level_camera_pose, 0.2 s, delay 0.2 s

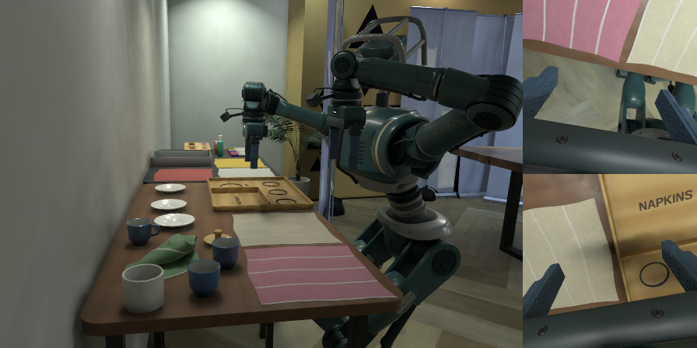R -27 220 1222, -3 100 -1, -17 0 99, 110. L 190 154 917, 0 100 0, -17 0 99, 110. Base. Camera 1185, 0 21 98, 100 -2 0
R493555555497600499483500599110 L548539479500600500483500599110 B500500500

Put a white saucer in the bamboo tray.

R480556574490599498482500598110 L547539479
